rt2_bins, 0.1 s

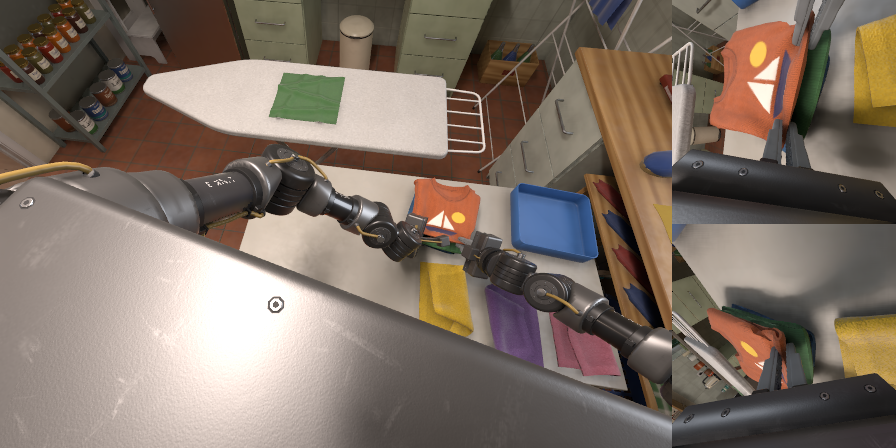R 534 -203 843, 56 35 -75, -79 -5 -62, 8. L 527 -80 845, 61 -27 -75, -78 -5 -62, 7. Base. Camera 108 22 1619, 41 16 -90, 36 -93 0

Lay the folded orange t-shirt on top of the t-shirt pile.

0 126 127 128 128 128 128 237 127 127 128 128 128 128 245 128 128 128
